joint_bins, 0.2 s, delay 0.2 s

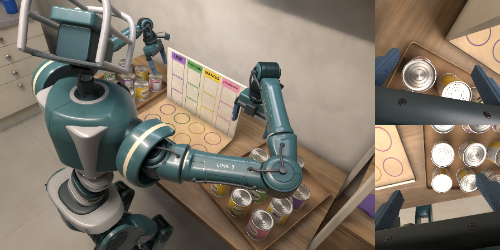R joints 109 66 -86 109 -75 108 -135, 399 -319 289, 0 0 -100, 0 -100 0, 110. L joints 65 41 -43 70 -98 98 131, 572 283 166, 8 -38 -92, -94 -33 6, 110. Torso joints 379. Base. Camera -258 -561 914, 57 44 -70, 66 -75 7

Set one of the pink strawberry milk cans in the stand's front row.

128 128 128 128 128 128 128 255 134 123 125 124 110 140 136 255 127 128 128 128
